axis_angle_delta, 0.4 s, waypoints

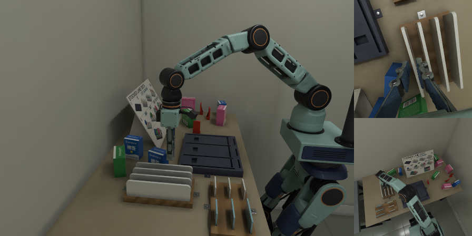R 587 253 115, 0 0 -100, 1 100 0, 16. Base. Camera 477 1084 570, 10 -93 -35, -99 -11 2

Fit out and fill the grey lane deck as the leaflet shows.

position: 0.1 -0.1 -0.7; rotation: 0.66 -0.72 0.20 0.3
base: 0.0 0.0 0.0
